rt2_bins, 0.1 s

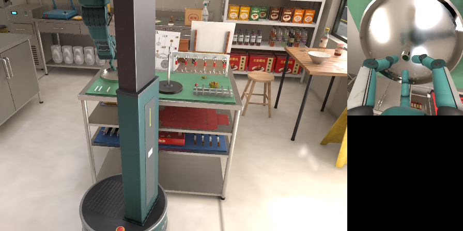R 322 -560 867, 15 -14 -98, 25 96 -10, 36, tips 0 -26 153, 23 13 152, -23 13 152. Base. Camera -663 1072 1558, 28 -82 -49, -94 -34 4

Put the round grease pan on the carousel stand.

0 128 127 123 128 128 128 193 128 128 128 128 128 128 128 128 128 128 128 128
